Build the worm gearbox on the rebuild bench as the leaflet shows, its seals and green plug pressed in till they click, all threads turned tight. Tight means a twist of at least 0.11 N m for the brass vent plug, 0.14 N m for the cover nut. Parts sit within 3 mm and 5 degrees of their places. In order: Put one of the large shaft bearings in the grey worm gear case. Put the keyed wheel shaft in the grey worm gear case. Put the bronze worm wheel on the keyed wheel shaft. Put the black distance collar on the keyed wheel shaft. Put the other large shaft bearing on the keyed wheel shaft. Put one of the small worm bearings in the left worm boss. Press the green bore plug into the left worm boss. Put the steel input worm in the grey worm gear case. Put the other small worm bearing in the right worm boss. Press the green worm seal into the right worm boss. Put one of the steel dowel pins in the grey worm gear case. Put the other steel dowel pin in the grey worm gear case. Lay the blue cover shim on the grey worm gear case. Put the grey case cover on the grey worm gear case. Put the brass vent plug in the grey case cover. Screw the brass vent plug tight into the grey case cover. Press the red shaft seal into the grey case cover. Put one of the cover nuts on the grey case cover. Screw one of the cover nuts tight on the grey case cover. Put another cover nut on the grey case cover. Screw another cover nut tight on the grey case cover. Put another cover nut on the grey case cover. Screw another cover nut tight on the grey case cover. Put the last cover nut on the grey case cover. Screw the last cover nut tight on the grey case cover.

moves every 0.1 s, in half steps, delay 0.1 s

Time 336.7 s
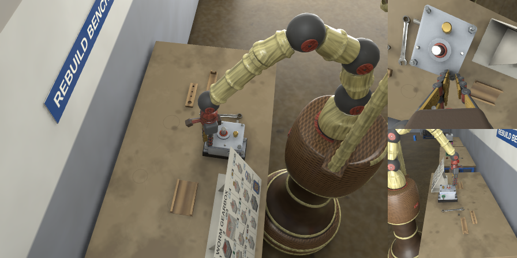C558 R503827442500600500522500403016e575679445

R501500502500500500500
hold
hold
R502500499500498500510
R502500499501498502509
hold
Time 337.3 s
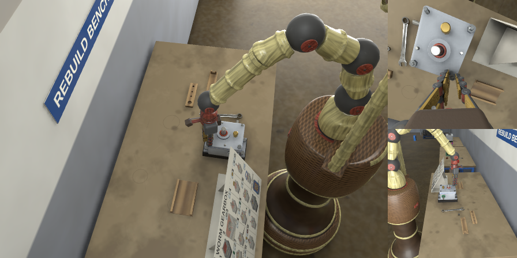C558 R503827442500600500522500402016e574679445

hold
hold
R503500501
hold
R505496502498500501500
